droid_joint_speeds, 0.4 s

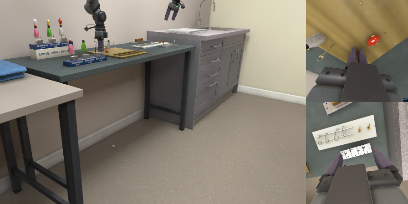R joints 35 92 -99 119 -6 -27 93, 256 -451 1043, 34 0 -94, 0 -100 0, 94. L joints 24 28 -64 65 -47 -40 -50, 365 202 844, 0 -1 -100, -54 84 0, 11. Torso joints 720. Base. Camera -908 1319 1099, 56 -75 -35, -80 -60 3

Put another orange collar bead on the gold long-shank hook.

[0.00, 0.00, 0.00, 0.00, 0.00, 0.00, 0.00, 0.00, -0.14, 0.38, 0.11, 0.59, -0.22, -0.09, 0.25, 0.91, 0.000, 0.000, 0.000, 0.000]
